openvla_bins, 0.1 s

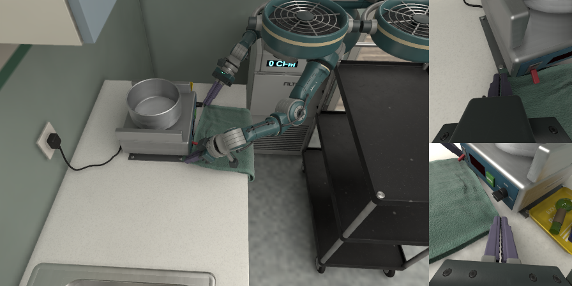R -29 -164 1225, -55 83 11, -73 -54 42, 3. L -89 56 1053, -64 29 71, 31 -75 59, 2. Camera 1796, 0 -62 -79

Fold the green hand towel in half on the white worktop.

128 128 128 128 128 128 18 128 128 128 128 128 128 17
